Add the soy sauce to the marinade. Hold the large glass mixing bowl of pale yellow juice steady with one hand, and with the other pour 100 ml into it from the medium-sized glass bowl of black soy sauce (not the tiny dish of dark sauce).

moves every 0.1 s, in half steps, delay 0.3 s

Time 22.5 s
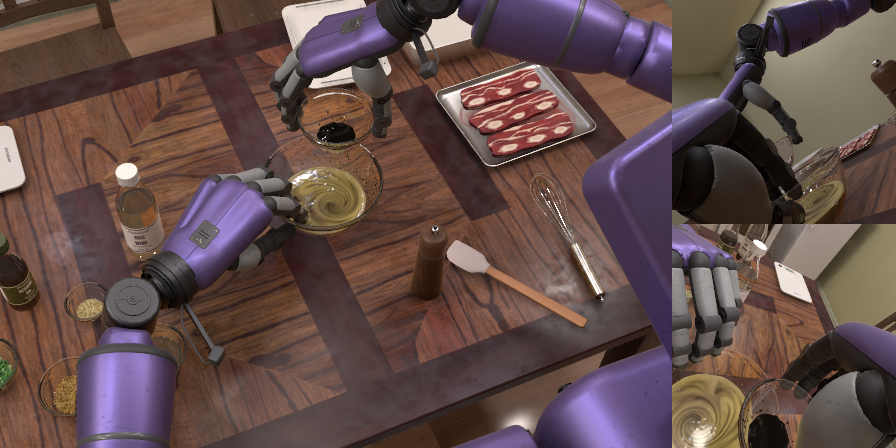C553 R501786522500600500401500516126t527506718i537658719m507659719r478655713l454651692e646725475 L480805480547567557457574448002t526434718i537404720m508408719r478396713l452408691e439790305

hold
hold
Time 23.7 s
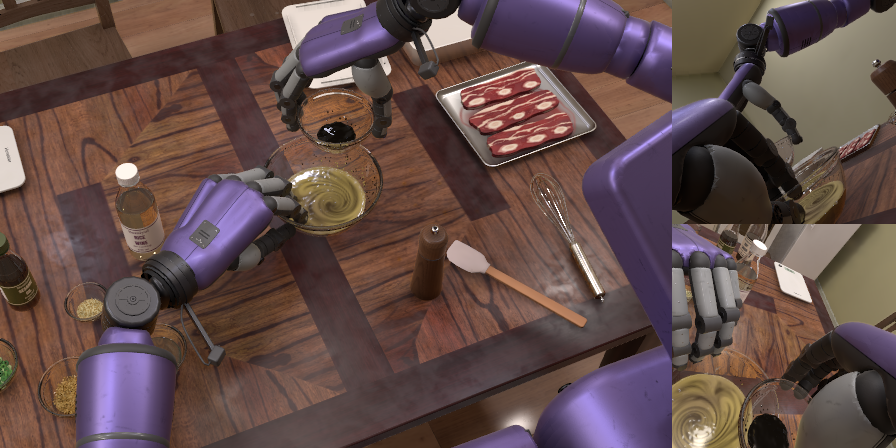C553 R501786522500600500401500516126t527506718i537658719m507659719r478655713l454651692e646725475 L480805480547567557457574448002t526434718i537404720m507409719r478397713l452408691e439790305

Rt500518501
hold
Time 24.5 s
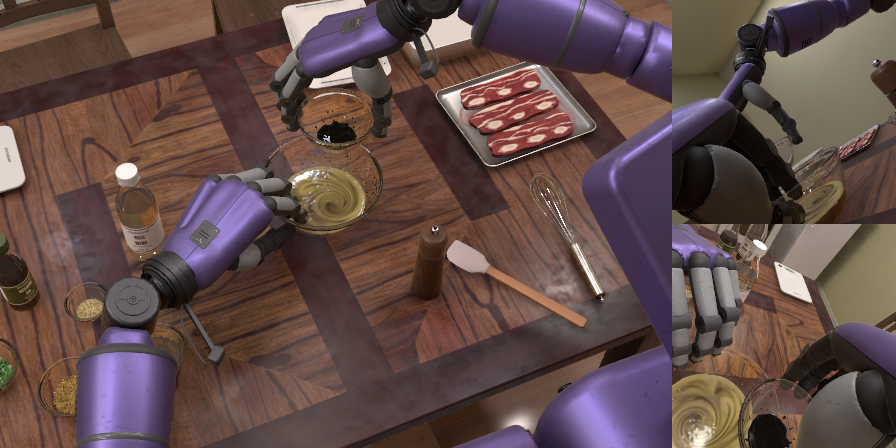C553 R501786522500600500401500516126t527506718i537658719m507659719r478655713l454651692e646725475 L480805480547567557457574448002t526434718i537404720m507409719r478397713l452408691e439790305

hold
hold
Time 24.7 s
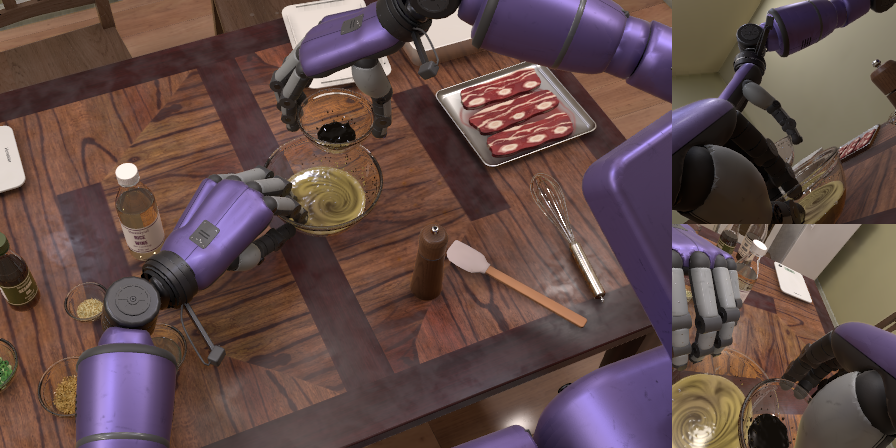C553 R501786522500600500401500516126t527506718i537658719m507659719r478655713l454651692e646725475 L480805480547567557457574448002t526434718i537404720m507409719r478397713l452408691e439790305

R501484492
R504470487
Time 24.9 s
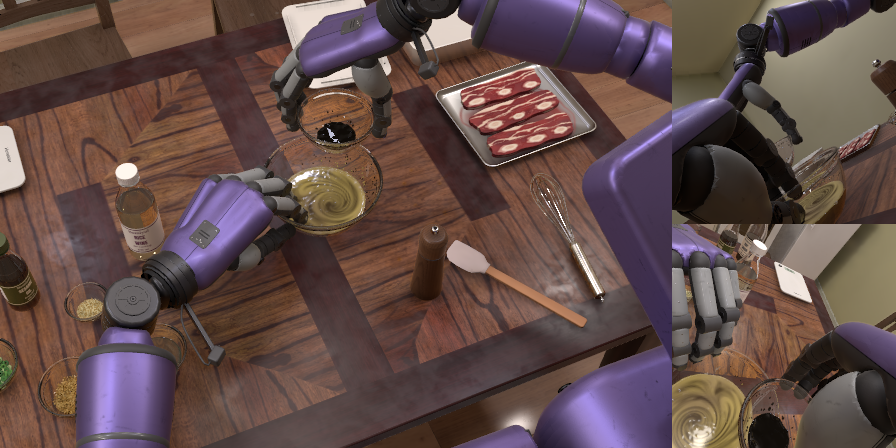C553 R501786522500600500401500516126t527506718i537658719m507659719r478655713l454651692e646725475 L480805480547567557457574448002t526434718i537404720m507409719r478397713l452408691e439790305

R506450479502502500500
R507434471t499517500
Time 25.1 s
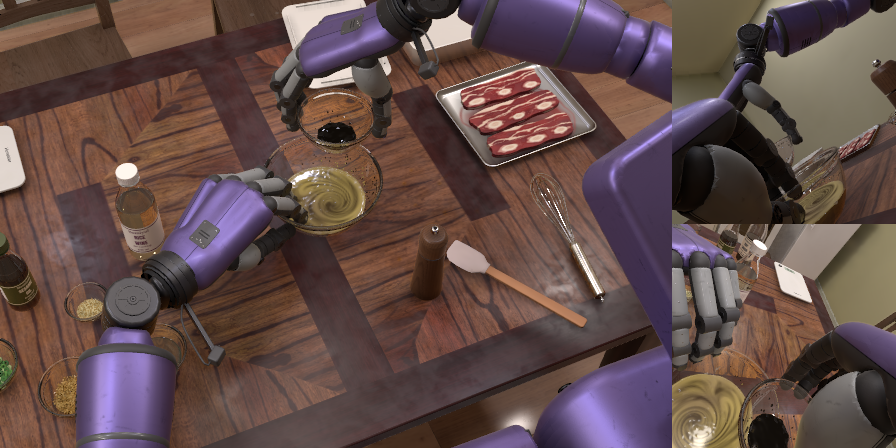C553 R501786522500600500401500516126t527506718i537658719m507659719r478655713l454651692e646725475 L480805480547567557457574448002t526434718i537404720m507409719r478397713l452408691e439790305

R509418461500502498500e491462503
R513408452e495458503
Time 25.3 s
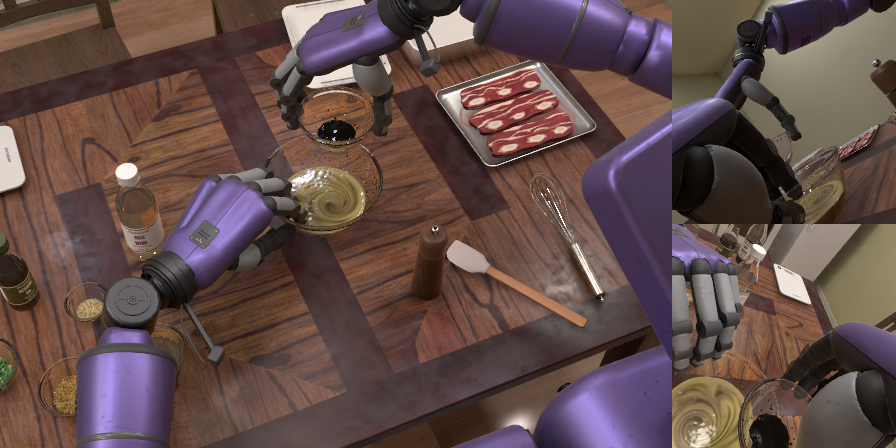C553 R501783521500600500401500517126t527506718i537658719m507659719r478655713l454651692e647724476 L480805480547567557457574448002t526434718i537404720m507409719r478397713l452408691e439790305

R516412436498502498500e499464504
R519426418498504498500e503474505
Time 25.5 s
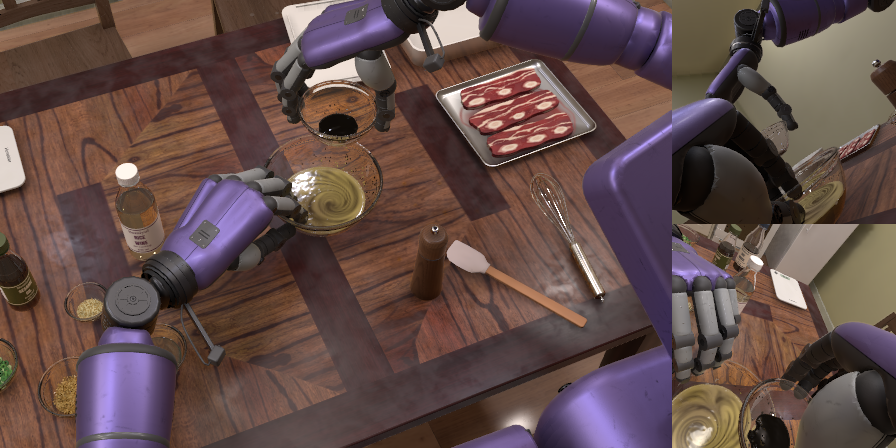C553 R502775517499600501402499518126t526506718i537658719m507659719r478655713l454651692e649722477 L481805480547567557457574448002t526434718i537404720m507409719r478397713l452408691e439790305

R521450406498504498500e511490504
R522468398499504496500e508498501 Lt500493498i500506498m500503498
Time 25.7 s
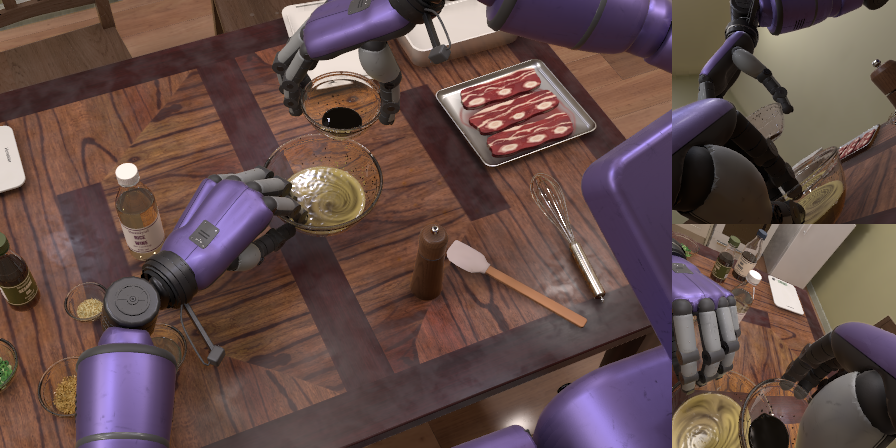C553 R503766512499600501402499519126t525506718i537658719m507659719r478655713l454651692e652717479 L480805480547567557457574448002t526434718i537404720m507409719r478397713l452408691e439790305

R527482395497504493500e504500501 Lt500492498i499507498
R525490393495502495500e500502500
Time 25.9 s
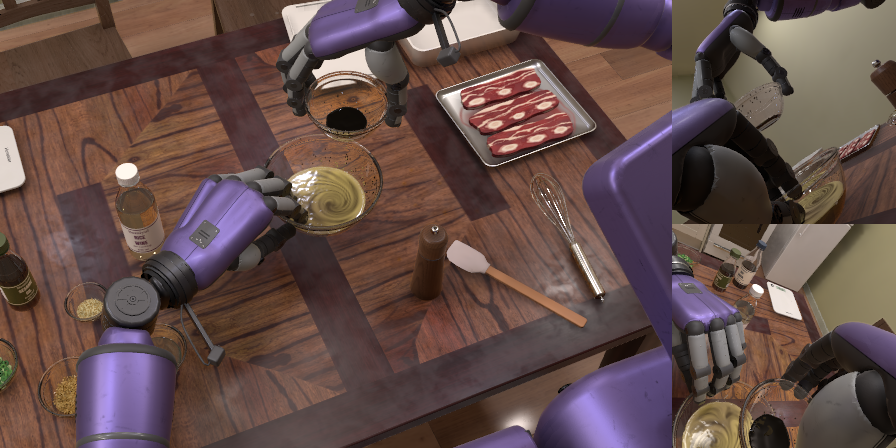C553 R505759503498600502402498522126t525506718i537658720m507659719r478655713l454651692e655714480 L481805480547567557457574448002t526434718i537404720m507409719r478397713l452408691e439790305

R525496393495502493500e496508497
R525496393497502493500e491506496
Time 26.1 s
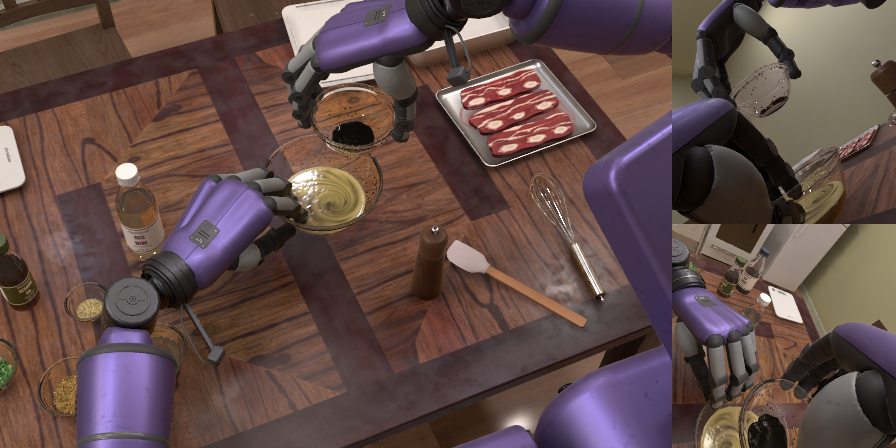C553 R508756492498600503403497524126t525506718i537658720m507659719r478655713l454651692e659714482 L481805480547567557457574448002t526434718i537404720m507409719r478397713l452408691e439790305

R524498390497502493500e487504496
R524498390497502493500e483502495
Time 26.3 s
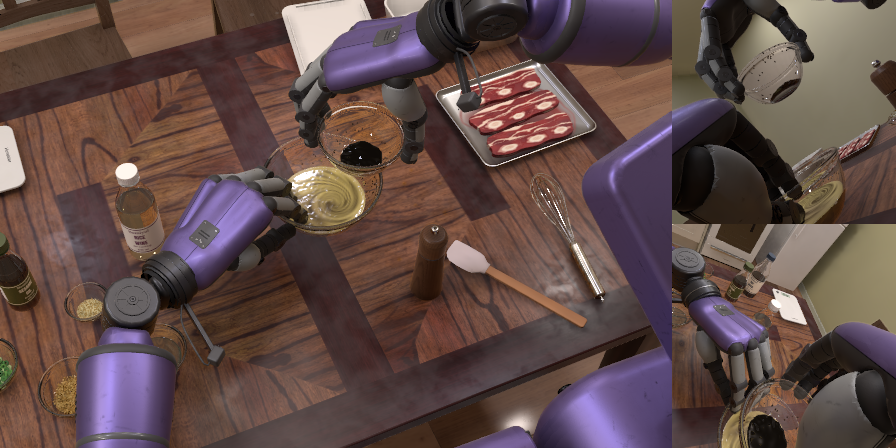C553 R511756480498600503404497526126t525506718i537658720m507659719r478655713l454651692e662713482 L481805480547567557457574448002t526434718i536403720m507409719r478397713l452408691e439790305

R524498390497504493500e479502494
R526498391497504493500t501517501e477502494 Lt501495499i500506498m500502499
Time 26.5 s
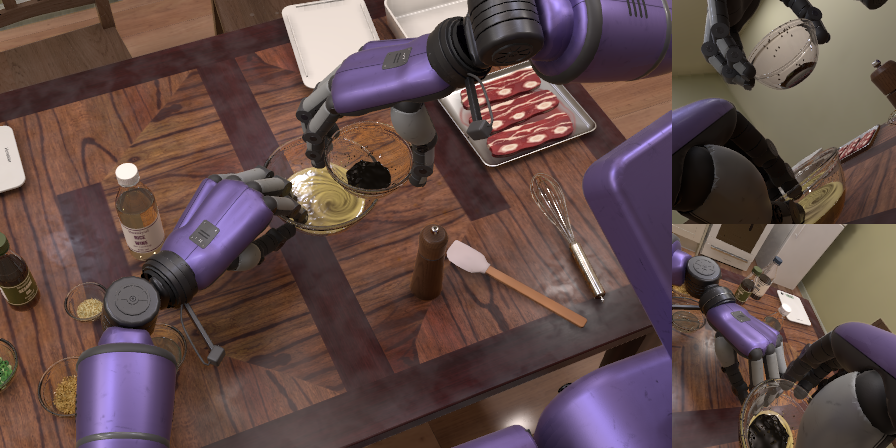C553 R513756469498600503404497528126t525506718i537658720m507659719r478655713l454651692e662714483 L481805480547567557457574448002t526434718i536403720m507409719r478397713l452408691e439790305

R524498389497502493500e469504490 Lt501494498
R524498390497502493500e467500490 Lt501493497i500507497m500503498
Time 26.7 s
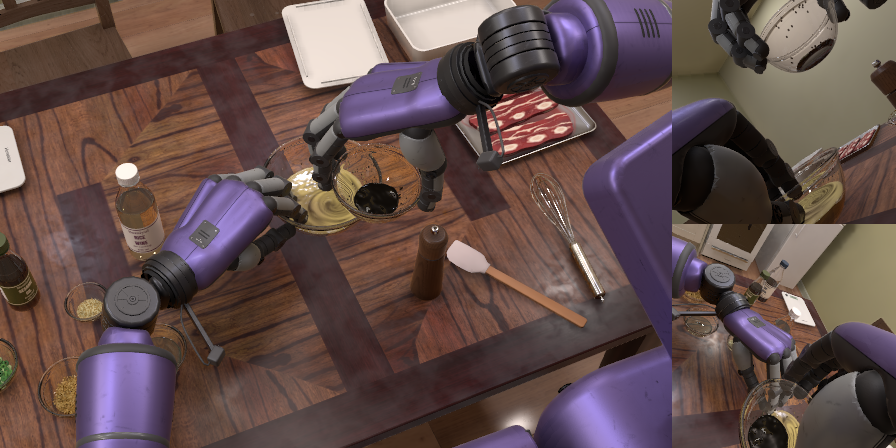C553 R516756458498600504405497530126t525506718i537658720m507659719r478655713l454651692e662714482 L481805480547567557457574448002t526434718i536403720m507409719r478397713l452408691e439790305

R526500391497504493500e462498487 Lt501491497i500508497
R525506393499504494500e462502487 Lt500492498i500507498
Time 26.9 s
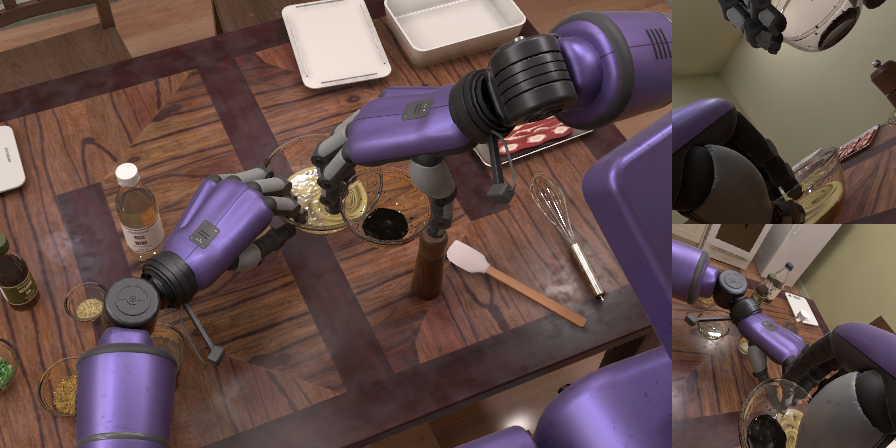C553 R519756446498600503406497533126t526506718i537657720m507659719r478655713l454651692e660713482 L481805480547567557457574448002t526434718i536403720m507408719r478397713l452408691e439790305

R522530400499502494500e464516485
R519558416499502494500e468532484
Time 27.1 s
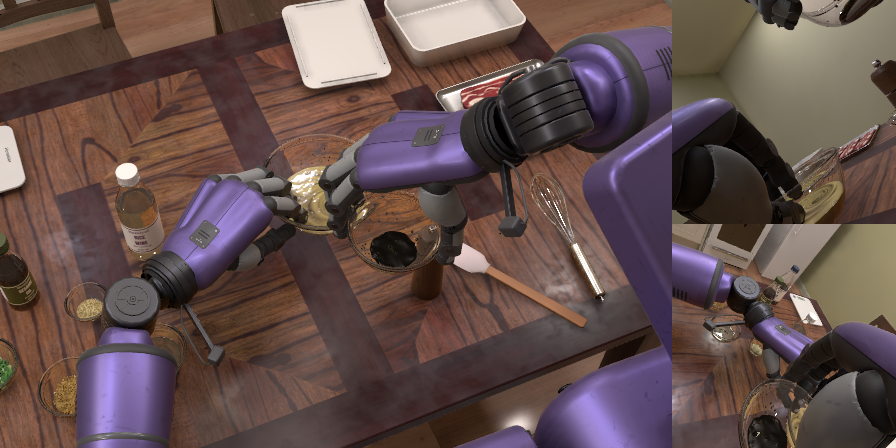C553 R522756435498600503406497535126t526506718i537657720m507659719r478655713l454651692e657713481 L481805480547567557457574448002t526434717i537404720m507409718r478397713l452408691e439790305

R512584443497502493500e488552490 Lt500493498
R508598467497502495500e503564492 Lt500495499i499506498m500502499r500501500
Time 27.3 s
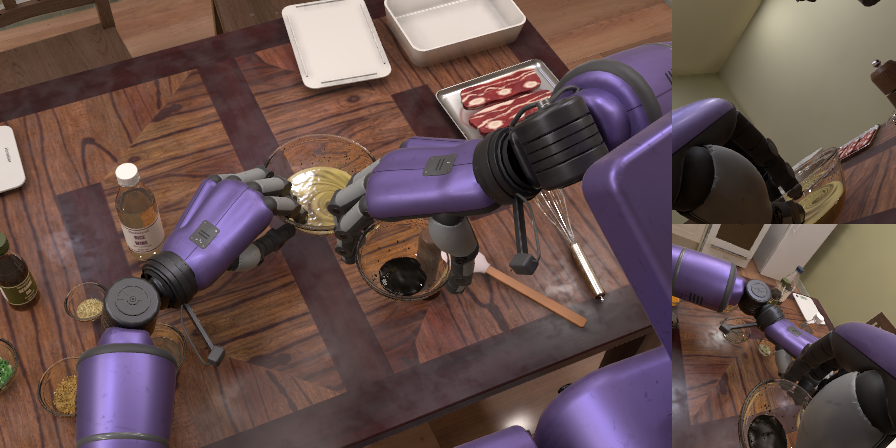C553 R524757423498600504407497537126t526506718i537657720m507659719r478655713l454651692e652712479 L481805480547567557457574448002t526434717i537404720m507409718r478397713l452408691e439790305

R503602484497502495500e513570494 Lt500494498
R501602492498502498500e521570496
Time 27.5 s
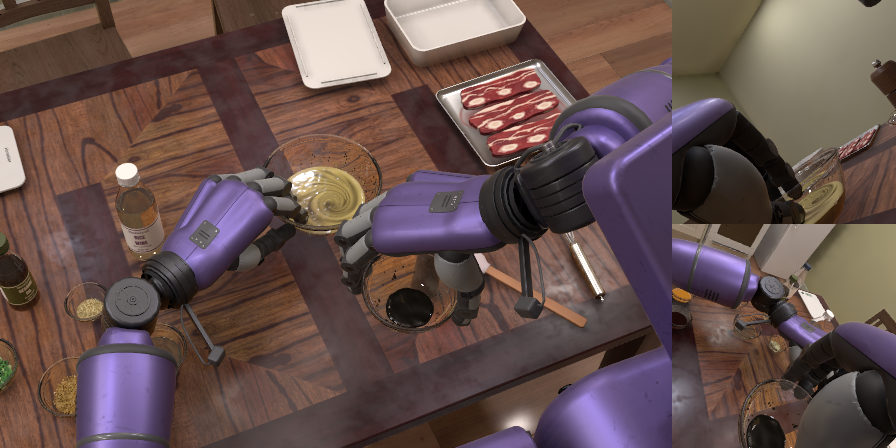C553 R526764415499600504408498539126t526506718i537657720m507659719r478655713l454651692e648714478 L481805480547567557457574448002t526434717i537403720m507409718r478397713l452408691e439790305

R501596496e525564496 Lr500502499
R503586496e527558497 Lt501492498i500507497
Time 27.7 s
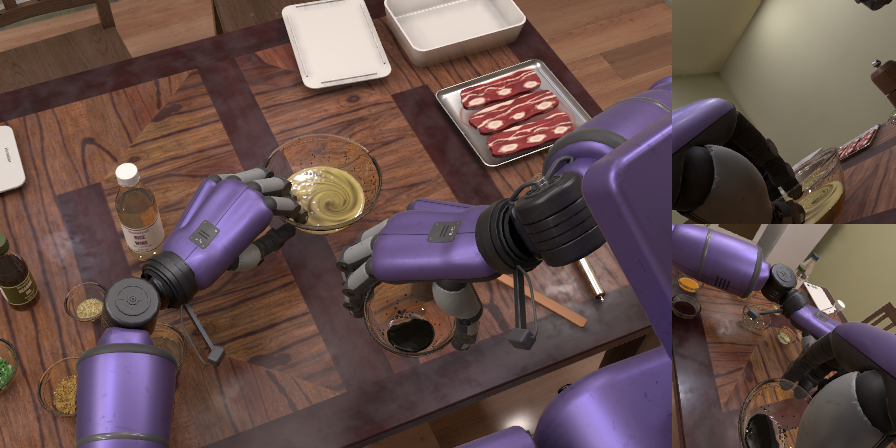C553 R527776413501600504408499540126t526506718i537657720m507659719r478655713l454651692e647720476 L480805480547567557457574448002t526434718i537403720m507408718r478397713l452408691e439790305

R502574498500500500500e525550496 Lt501491498m501503499
R502564498500502500500e521542496
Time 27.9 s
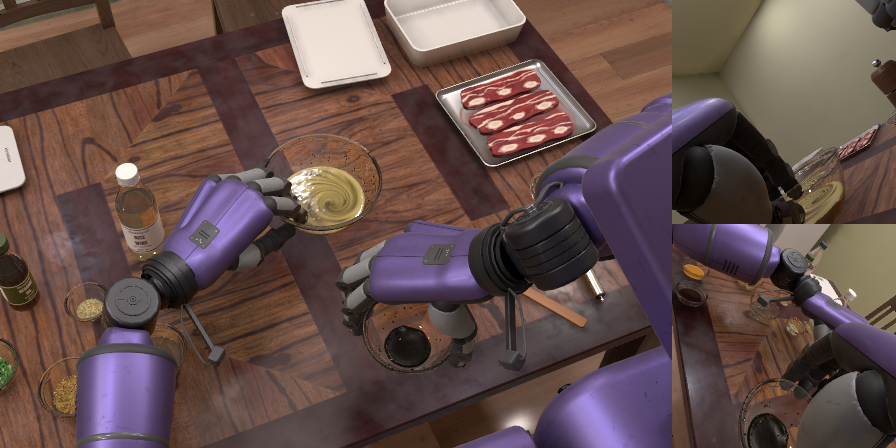C553 R527787413501600503409500541126t526506718i537657720m507659719r478655713l454651692e647727475 L480805480547567557457574448002t526434717i536403720m507408718r478397713l452408691e439790305

R502552498e521536498 Lt500493498
R502542498e520530500 Lt500493498
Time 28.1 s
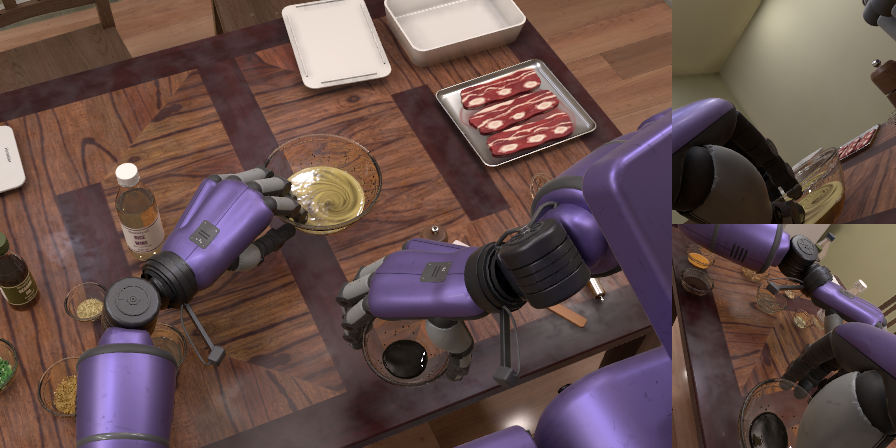C553 R527797413502600503409500541126t526506718i537657720m507659719r478655713l454651692e648733475 L481805480547567557457574448002t526434717i537404720m507408718r478397713l452408691e439790305

R502530498e518522499 Lt500492498m500503498
R500520498e516516501
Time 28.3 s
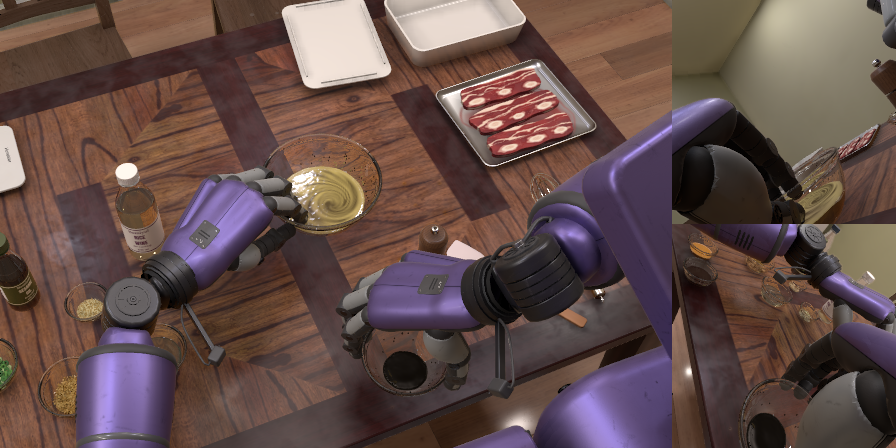C553 R527804413502600503409501541126t526506718i537657720m507659719r478655713l454651692e649737474 L480805480547567557457574448002t527434717i537403720m508408719r478397713l452408691e439790305

R500514498e514512501
R502514498e514512501
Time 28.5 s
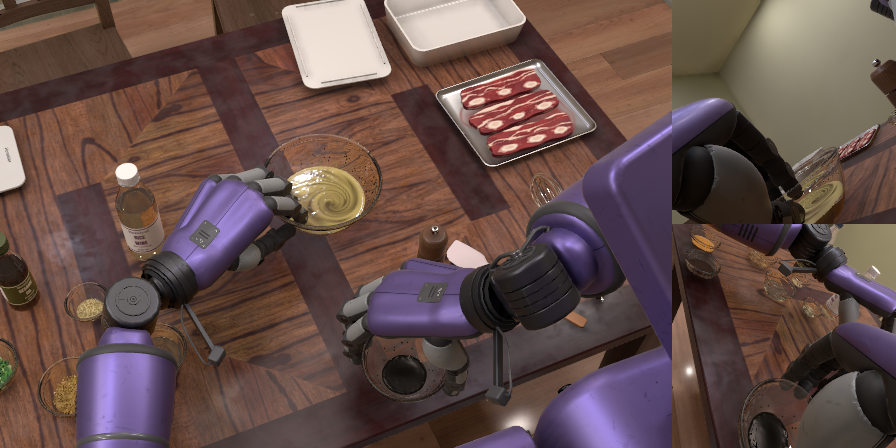C553 R527808413502600503409501541126t526506718i537657720m507659719r478655713l454651692e650740473 L481805480547567557457574448002t526434717i537404720m508409719r478397713l452408691e439790305

Re512508502 Lt500494498
Lt500492498
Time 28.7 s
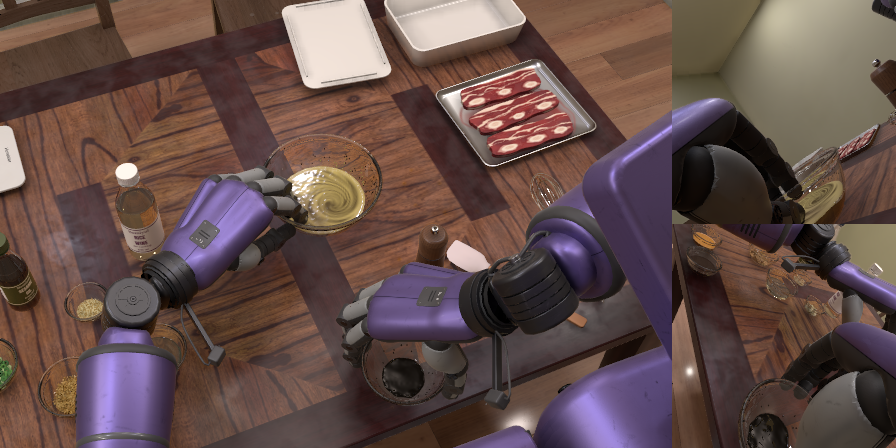C553 R527811413502600503409500541126t526506718i537657720m507659719r478655713l454651692e651742473 L481805480547567557457574448002t526434718i537403720m507408718r478397713l452408691e439790305

hold
hold
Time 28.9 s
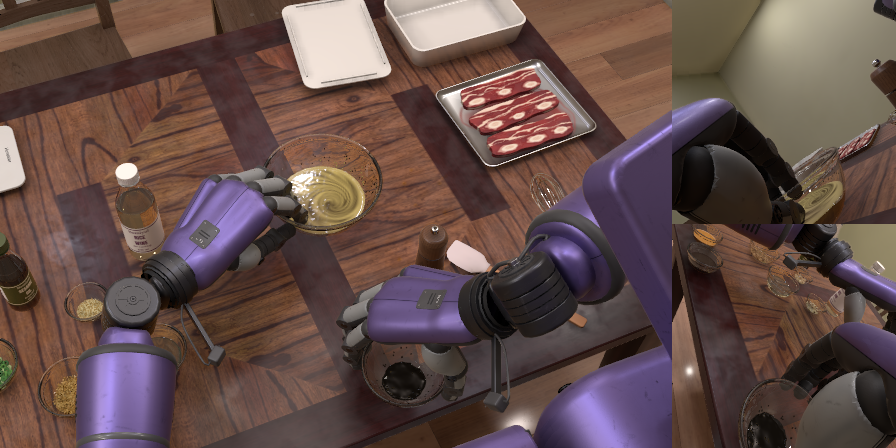C553 R527812413502600503409500541126t526506718i537657720m507659719r478655713l454651692e651743473 L481805480547567557457574448002t526434718i537403720m507408718r478397713l452408691e439790305

hold
hold
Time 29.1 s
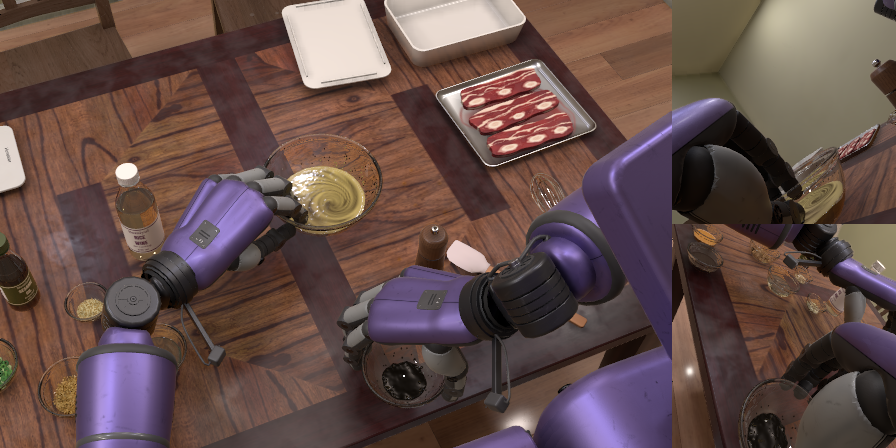C553 R527812413502600503409500541126t526506718i537657720m507659719r478655713l454651692e652743473 L481805480547567557457574448002t526434718i537403720m507408718r478397713l452408691e439790305

hold
hold
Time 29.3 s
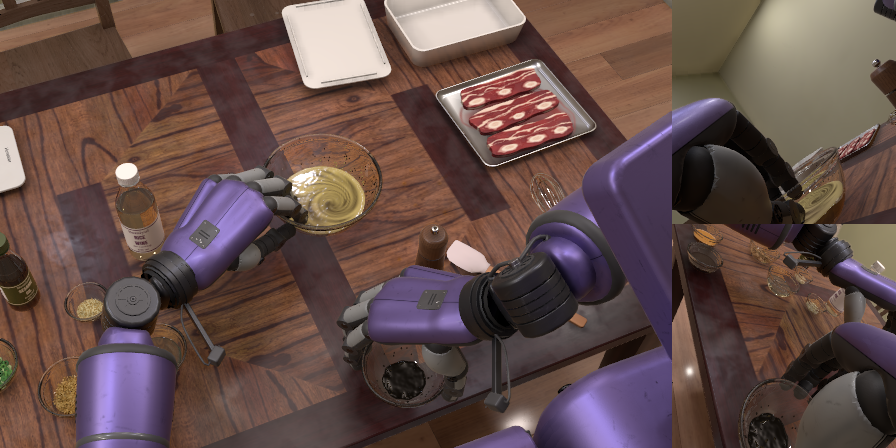C553 R527812413502600503409500541126t526506718i537657720m507659719r478655713l454651692e652743473 L481805480547567557457574448002t526434718i537403720m507408718r478397713l452408691e439790305

hold
hold
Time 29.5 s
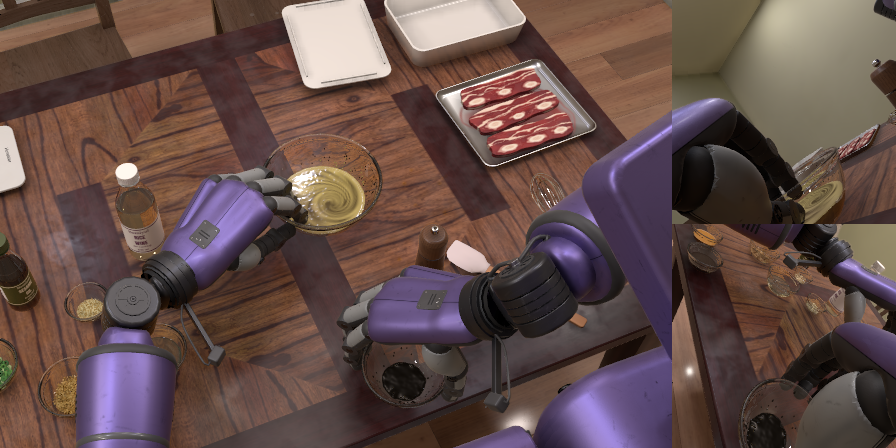C553 R527812413502600503409500541126t526506718i537657720m507659719r478655713l454651692e652743473 L480805480547567557457574448002t526434718i537403720m507408718r478397713l452408691e439790305

hold
hold
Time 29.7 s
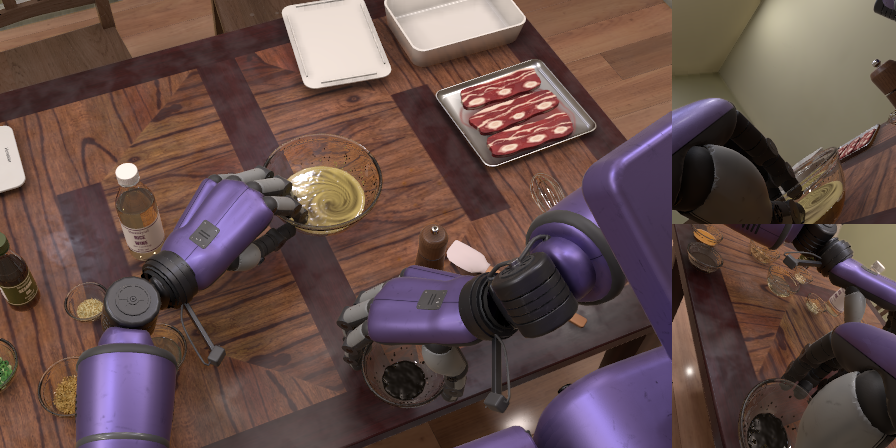C553 R527812413502600503409500541126t526506718i537657720m507659719r478655713l454651692e652743473 L481805480547567557457574448002t526434718i537403720m507408718r478397713l452408691e439790305

Rt502518500
hold
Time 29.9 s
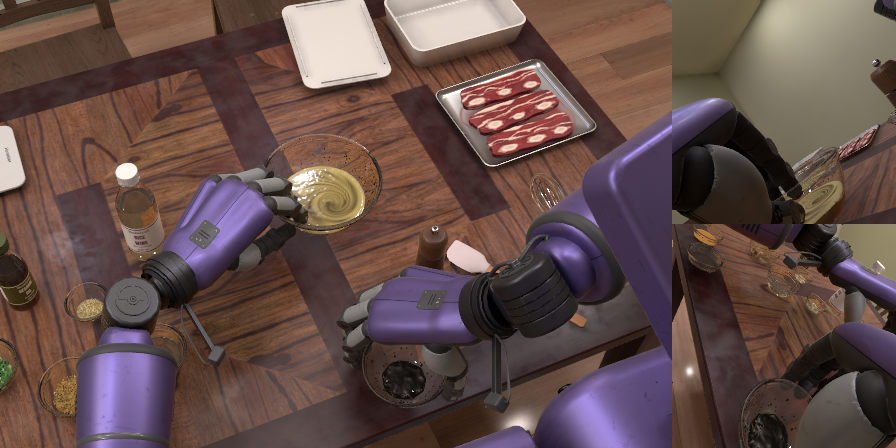C553 R527812413502600503409500541126t526506718i537657720m507659719r478655713l454651692e652743473 L481805480547567557457574448002t526434718i537403720m507408718r478397713l452408691e439790305

R500500498t501511501i500494501m500496500l499504499 Lt500495499i500504499m500502499r500501500
Rt499501500i500499500m500499500l500501500 Lt500499500i500501500m500501500r500501500
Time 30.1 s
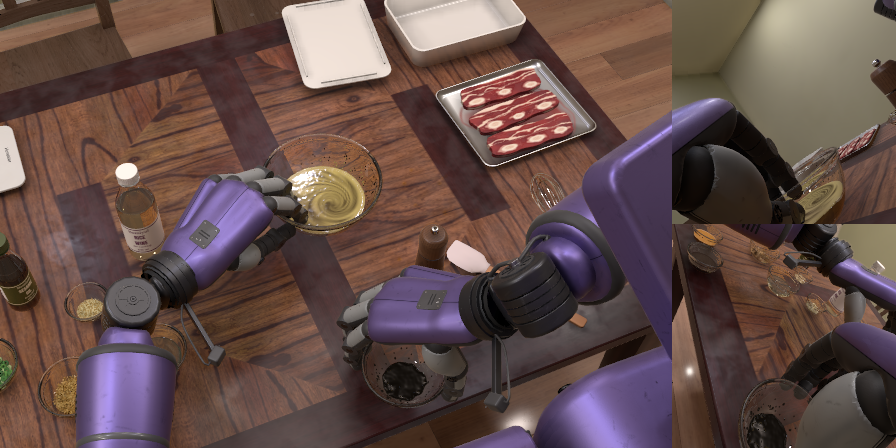C553 R527812413502600503409500541126t526506718i537657720m507659719r478655713l454651692e652743473 L481805480547567557457574448002t526434718i537403720m507408718r478397713l452408691e439790305

Rt499498500i500501500m500501500r500501500 Lt500501500i500499500m500499500r500499500l500499500
Rt499498500i500502500m500503500r500503500l500501500 Lt500503500i500498500m500497500r500497500l500497500
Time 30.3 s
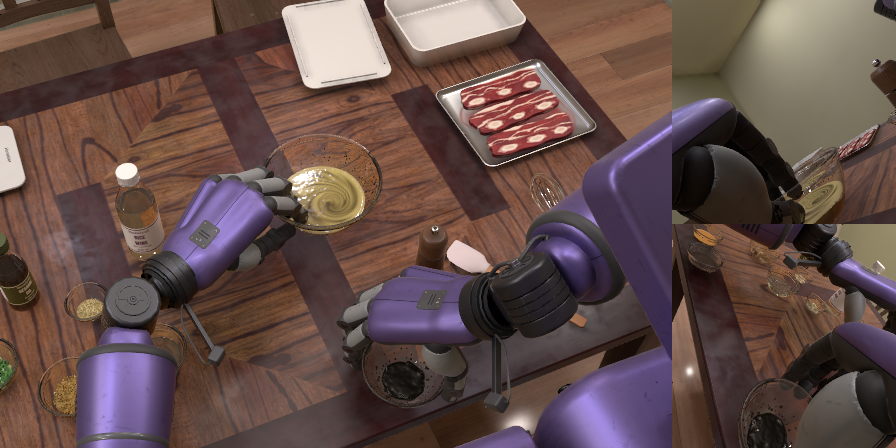C553 R527812413502600503409500541126t527506718i537658720m507659719r478655713l454651692e652743473 L481805480547567557457574448002t526434718i537403720m507408718r478397713l452408691e439790305

Rt499497500i500503500m500504500r500505500l500503499 Lt500504499i500497499m500496499r500496500l500495500
Rt500494500i500507500m500507500r500509500l500508497 Lt500507500i500494500m500491500r500494500l500491500
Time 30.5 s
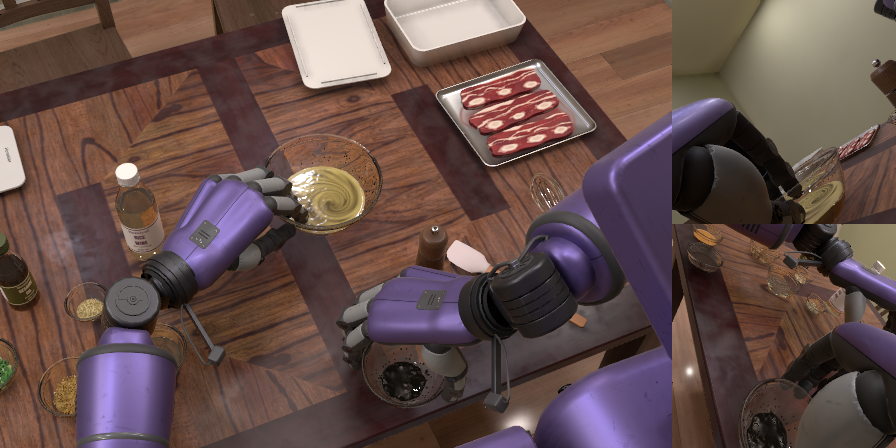C553 R527812413502600503409500541128t527504718i537658720m507660719r478655713l453653692e652743473 L481805480547567557457574448003t526434718i537402720m507408719r478396713l452408691e439790305

Rt500487500i500511500m500513500r500516500l500514495 Lt500514500i500486499m500484500r500487500l500485500
Ri500510500r500514500 Lt500510501i500488500m500485501r500490500l500488500
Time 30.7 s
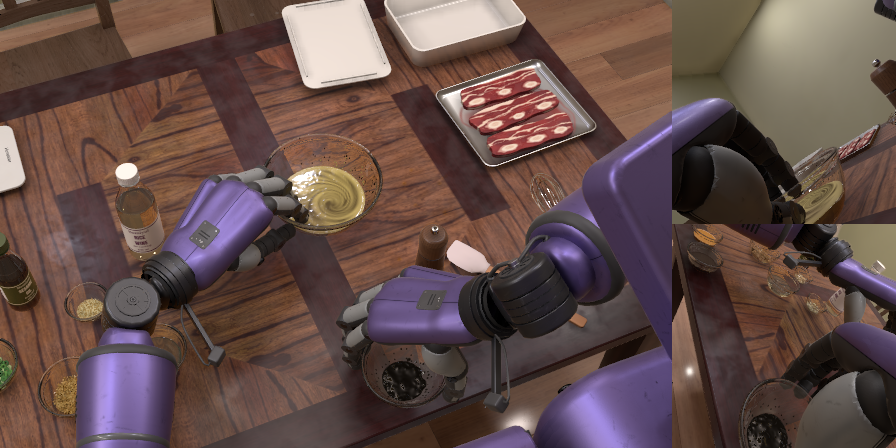C553 R527812413502600503409500541132t526503718i537660720m507661719r478657713l454653692e652743473 L480805480547567557457574448006t526436718i537401720m507406719r478395713l452406691e439790305

Ri500507500r500509500l498512495 Lt500506500i500493500r500496500l501488500
Rl497511495 Lr500503500l500491500
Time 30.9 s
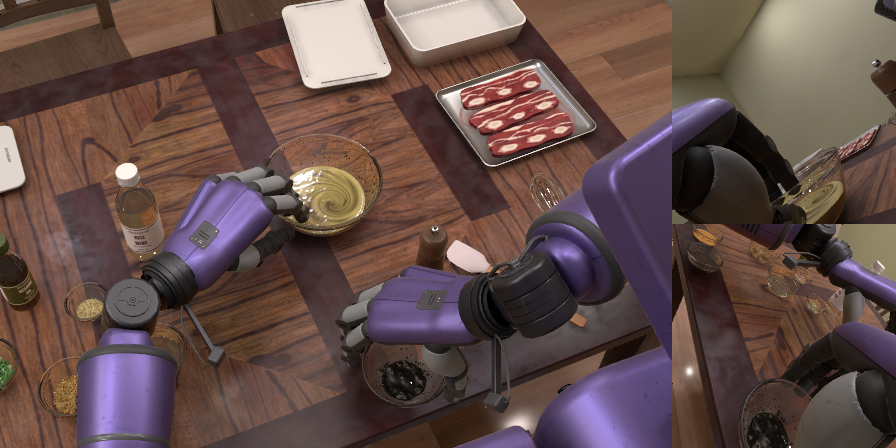C553 R527812413502600503409500541141t526499718i537665720m507666719r478663713l454655691e652743473 L480805480547567557457574448015t526440717i537397720m507400718r478391713l452400691e439790305

Ll500494500
hold
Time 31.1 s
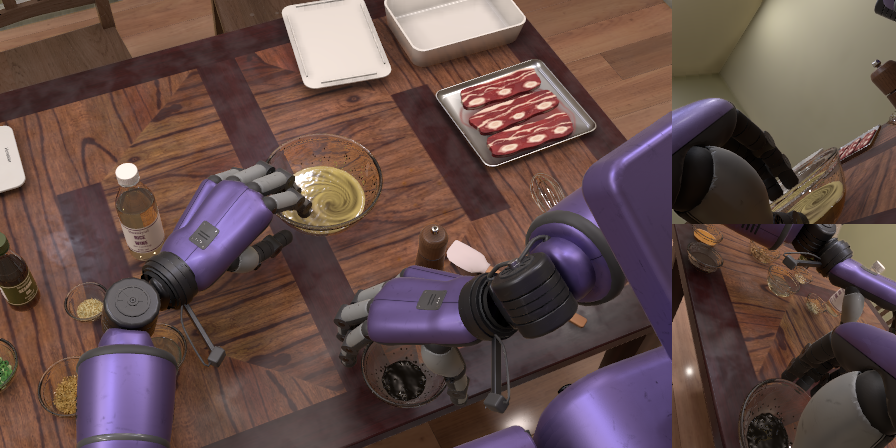C553 R527812413502600503409500541157t526490718i537672720m507674719r478674713l454665688e652743473 L480805480547567557457574448033t526448718i537388719m507389719r478382713l452390691e439790305

R501496496 L501494496
R501488496 L499486494
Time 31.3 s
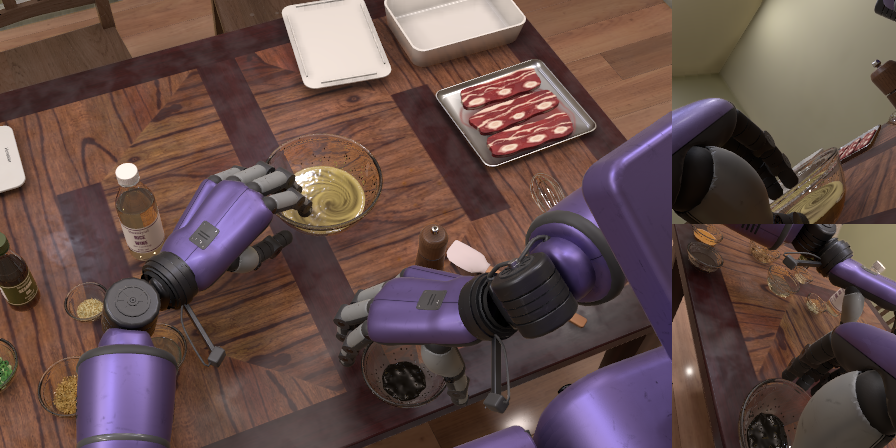C553 R527812413502600503409500541159t526489718i537674720m507675719r478675713l453668686e652743473 L480805480547567557457574448034t526448718i537387720m507388719r478385713l452384691e439790305

R500478498 L495478493
R500468498 L494468491
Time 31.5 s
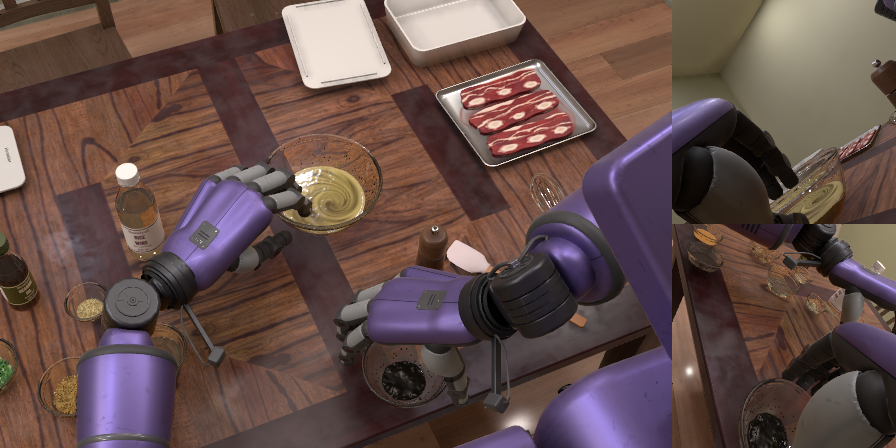C553 R527812413502600503409500541159t526489718i537674720m507675719r478675713l452671685e652743473 L480805480547567557457574448034t526448718i537387720m507388719r478386713l452383691e439790304

R500460498e504478509 L492458486
R500450498e502470511 L489448484
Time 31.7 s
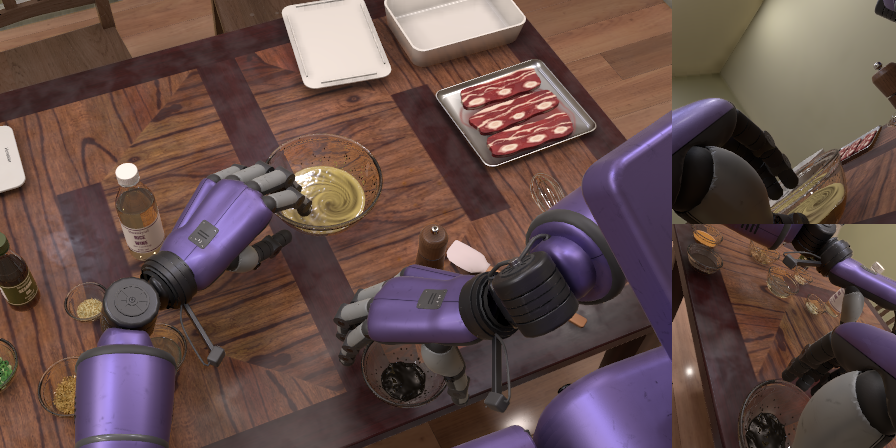C553 R527811413502600503409500541159t526489718i537674720m507675719r478675713l452671685e651743473 L480803479547567557458574448034t526448718i537387720m507388719r478386713l452383691e439790304

R500438498e500468510 L484440479
R501430496e498466510 L481434472
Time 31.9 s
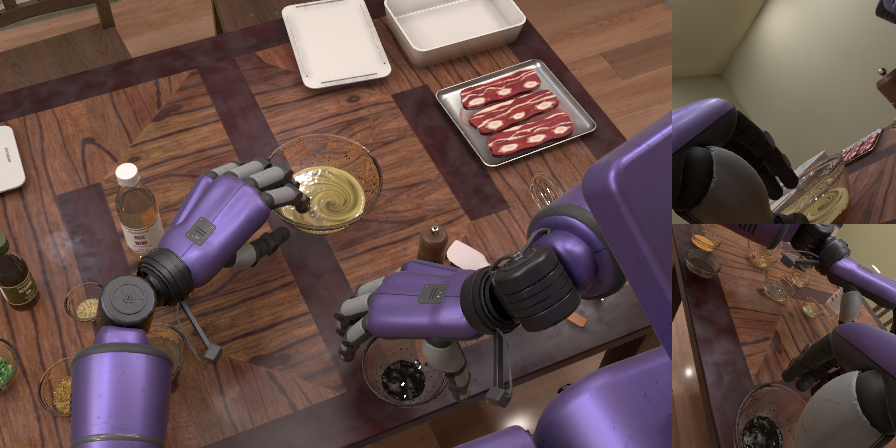C553 R527807413501600503409500541159t526489718i537674720m507675719r478675713l452671685e651741473 L479800479547567557458574448035t526448718i537387720m507388719r478386713l452383691e438789303

R500428498e498464510 L475434467
R501432496e499466508 L473440467
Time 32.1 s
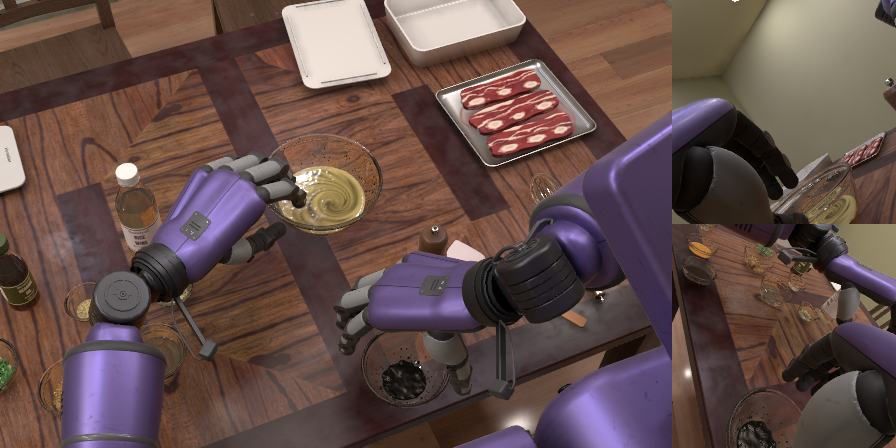C553 R527801413501600503409500541159t526489718i537674720m507675719r478675713l452671685e650738474 L478794477547567558458574448035t526448718i537387720m507388719r478386713l452383691e435786302

R500442498e501472506 L477454471
R500460498 L484470479
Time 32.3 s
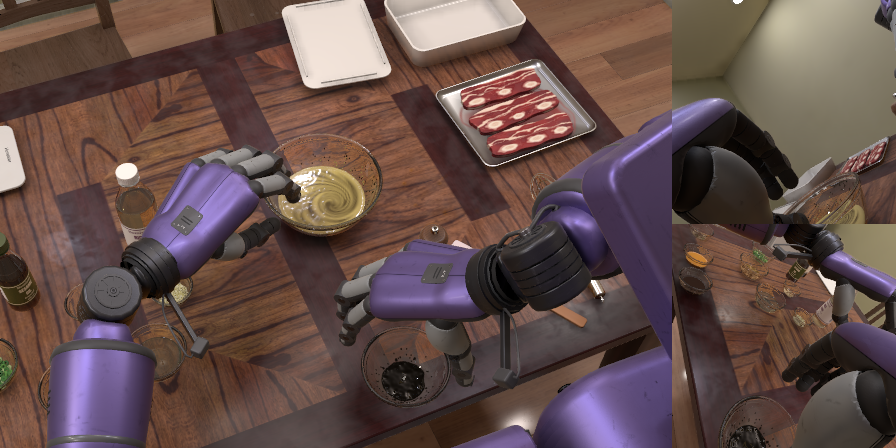C553 R527794413501600503409500541159t526489718i537674720m507675719r478675713l452671685e649734475 L476787474547567558457574448035t526448718i537387720m507388719r478386713l452383691e432782299

R500478498 L492484486
R500492498 L499494494
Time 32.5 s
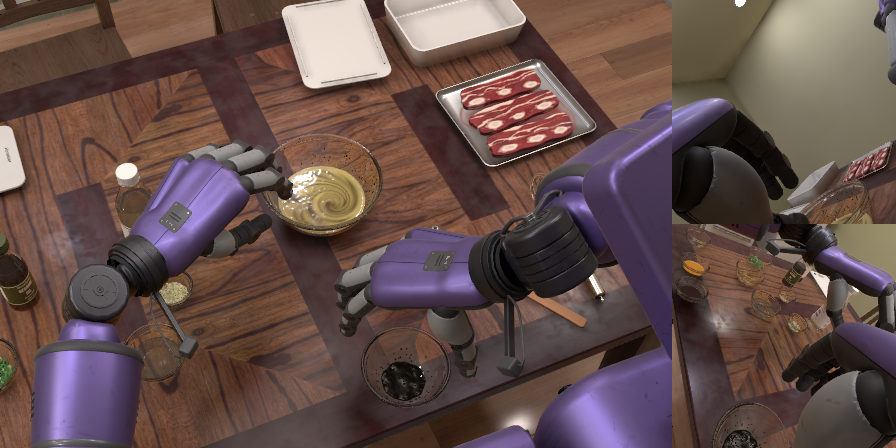C553 R527787413501600503409500541159t526489718i537674720m507675719r478675713l452671685e648729475 L473780470546567558457574448035t526448718i537387720m507388719r478386713l452383691e429778296

hold
L500498500
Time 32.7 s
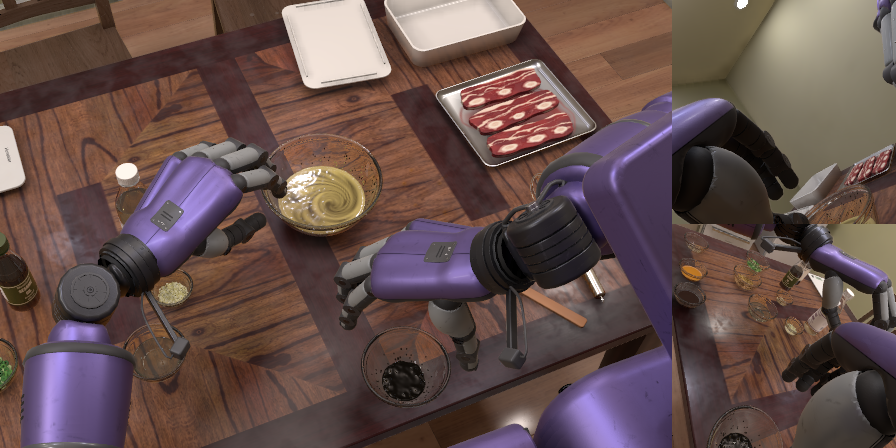C553 R527783413501600503409500541159t526489718i537674720m507675719r478675713l452671685e647726475 L471778468547567558457574448035t526448718i537387720m507388719r478386713l452383691e428776294

hold
hold
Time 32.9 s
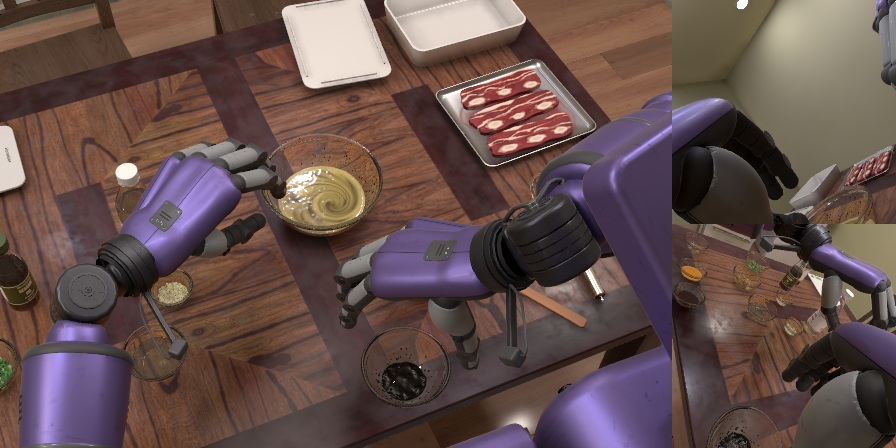C553 R527782413502600503409500541159t526489718i537674720m507675719r478675713l452671685e647726475 L471777468547567557457574448035t526448718i537387720m507388719r478386713l452383691e427776294

hold
L501498496
